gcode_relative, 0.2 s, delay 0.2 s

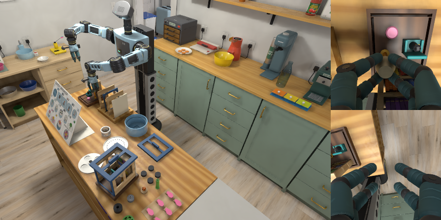R 414 -279 283, 0 -1 -100, -17 -99 1, 27, tips 19 -22 131, 19 22 131, -19 21 131, -19 -21 131. L 431 -12 111, 6 -2 -100, 4 -100 3, 7, tips 18 11 131, 19 -13 131, -19 -12 131, -19 11 131. Base. Camera 1015 1425 1100, -55 -55 -63, -73 69 4

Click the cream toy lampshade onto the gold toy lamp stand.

T1 G91 G1 X0.0 Y0.0 Z0.0 A0.0 B0.0 C0.0 S27.5
T2 G91 G1 X0.2 Y-0.4 Z1.4 A0.0 B0.0 C0.0 S0.0
T2 M100 (thumb) 1.7 2.4 2.7
T2 M100 (index) 0.0 0.6 2.1
T2 M100 (ring) 0.0 3.2 2.2
